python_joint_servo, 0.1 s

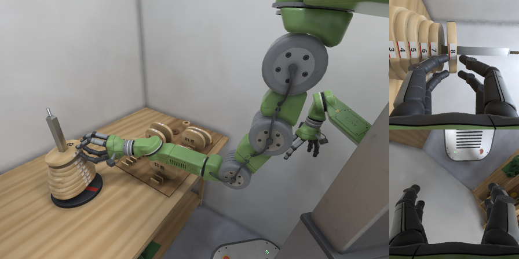R joints -17 -67 68 107 127 139 54, 260 -141 147, 0 0 -100, 0 100 0, 126, tips 18 -74 147, 18 74 147, -18 74 147, -18 -74 147. L joints 57 -2 9 84 -77 -29 -88, 310 745 201, 14 99 -3, 0 3 100, 18, tips 18 16 145, 18 -18 146, -18 -17 146, -18 16 146. Torso joints 744. Base. Camera -273 480 637, 82 -20 -53, -19 -98 8
right.servo_j([-0.300, -1.161, 1.194, 1.859, 2.214, 2.425, 0.944])
right.gripper.move(0.126)
right.move_thumb(0.018, -0.074, 0.147)
right.move_index(0.018, 0.074, 0.147)
right.move_middle(-0.018, 0.074, 0.147)
right.move_ring(-0.018, -0.074, 0.147)
left.servo_j([0.994, -0.035, 0.159, 1.465, -1.336, -0.507, -1.539])
left.gripper.move(0.018)
left.move_thumb(0.018, 0.016, 0.145)
left.move_index(0.018, -0.018, 0.146)
left.move_middle(-0.018, -0.017, 0.146)
left.move_ring(-0.018, 0.016, 0.146)
torso.move(0.744)
base.move(0.000, 0.000, 0.000)

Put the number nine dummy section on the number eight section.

left.servo_j([0.967, -0.070, 0.162, 1.504, -1.330, -0.547, -1.503])
left.move_thumb(0.018, 0.015, 0.146)
left.move_index(0.018, -0.017, 0.146)
